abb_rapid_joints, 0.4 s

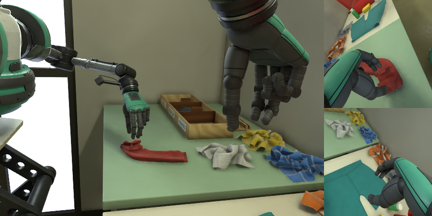R joints -4 103 23 101 112 -61 -12, 503 -380 278, -1 1 -100, 89 45 0, 49, tips 15 15 125, 23 79 126, 6 79 126, -10 40 66, -22 39 59. L joints 52 70 -58 122 93 -52 -35, 404 144 64, 1 -7 -100, -25 96 -7, 45, tips 15 -17 124, 24 -77 125, 6 -77 125, -10 -40 66, -21 -39 59. Torso joints 220. Base. Camera 312 -685 377, 22 94 -26, 98 -21 4
T_ROB_R: MoveAbsJ [-3.6,103.2,22.7,101.0,112.4,-60.9,-12.0], vmax, fine, tool0;
T_ROB_R: g_MoveTo 49.3;
T_ROB_R: Set_thumb [15.1,14.8,124.7];
T_ROB_R: Set_index [23.3,78.9,125.5];
T_ROB_R: Set_middle [6.2,79.3,125.5];
T_ROB_R: Set_ring [-10.1,40.4,65.8];
T_ROB_R: Set_little [-21.7,38.9,59.4];
T_ROB_L: MoveAbsJ [52.0,69.8,-57.6,122.0,93.4,-52.1,-35.2], vmax, fine, tool0;
T_ROB_L: g_MoveTo 44.5;
T_ROB_L: Set_thumb [14.9,-17.2,124.3];
T_ROB_L: Set_index [24.0,-77.0,125.4];
T_ROB_L: Set_middle [6.5,-76.6,125.3];
T_ROB_L: Set_ring [-9.9,-40.2,65.7];
T_ROB_L: Set_little [-21.4,-39.3,59.2];
Set_torso [219.5];
Set_base [0.0,0.0,0.0];

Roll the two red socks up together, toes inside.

T_ROB_R: Set_thumb [15.3,14.5,124.7];
T_ROB_R: Set_middle [6.2,78.9,125.5];
T_ROB_R: Set_ring [-10.2,40.5,65.5];
T_ROB_R: Set_little [-21.3,38.3,58.7];
T_ROB_L: MoveAbsJ [50.2,70.9,-57.7,121.2,95.0,-50.5,-38.9], vmax, fine, tool0;
T_ROB_L: g_MoveTo 48.1;
T_ROB_L: Set_thumb [15.0,-14.8,124.3];
T_ROB_L: Set_index [24.0,-79.0,125.4];
T_ROB_L: Set_middle [6.5,-78.6,125.3];
T_ROB_L: Set_ring [-10.0,-40.3,65.7];
T_ROB_L: Set_little [-21.2,-39.1,58.9];
Set_base [0.1,0.0,0.0];
